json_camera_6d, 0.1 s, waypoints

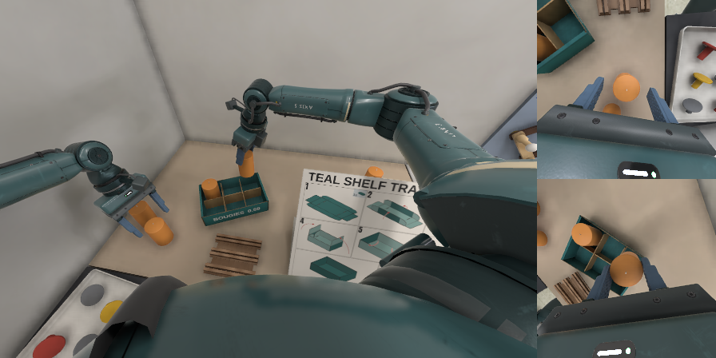R -75 -74 622, -25 58 78, 46 -64 62, 51. L -316 111 531, 26 75 61, -48 64 -60, 76. Base. Head -28 47. Camera 1417, 0 -68 -73
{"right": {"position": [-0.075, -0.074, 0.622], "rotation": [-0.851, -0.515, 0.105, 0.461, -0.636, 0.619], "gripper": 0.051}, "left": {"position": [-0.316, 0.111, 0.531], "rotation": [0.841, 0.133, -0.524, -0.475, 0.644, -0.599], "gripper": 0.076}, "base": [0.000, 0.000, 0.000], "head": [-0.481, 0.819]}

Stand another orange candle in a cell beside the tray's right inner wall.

{"right": {"position": [-0.069, -0.062, 0.627], "rotation": [-0.862, -0.491, 0.126, 0.445, -0.614, 0.652], "gripper": 0.043}, "left": {"position": [-0.318, 0.119, 0.540], "rotation": [0.856, 0.113, -0.505, -0.448, 0.651, -0.613], "gripper": 0.076}, "base": [0.000, 0.000, 0.000], "head": [-0.481, 0.819]}
